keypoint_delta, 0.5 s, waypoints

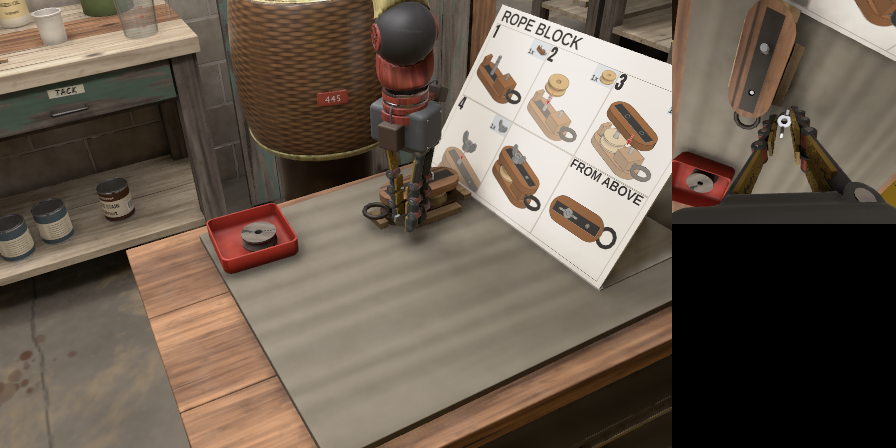R 72 560 824, 1 100 -1, 79 -1 -62, 20. Camera 621, -4 57 82, 100 7 0

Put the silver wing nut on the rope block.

R531442558516500489484501511
